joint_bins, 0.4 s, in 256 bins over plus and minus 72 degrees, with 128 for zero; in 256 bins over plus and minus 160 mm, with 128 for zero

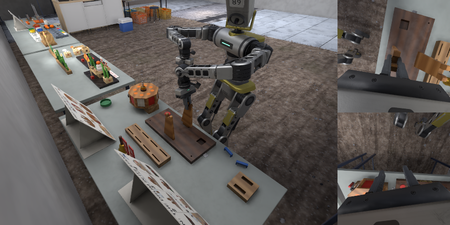R joints 88 38 -87 123 90 -92 52, 343 -104 210, 0 0 -100, -54 84 0, 50. L joints 95 30 -106 88 90 -93 -17, 470 184 171, -7 28 -96, 97 26 0, 14. Torso joints 441. Base. Camera 906 890 800, -32 -71 -63, -91 42 -1

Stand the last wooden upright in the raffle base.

128 128 128 128 128 128 128 115 127 122 127 123 128 126 128 0 128 128 128 128
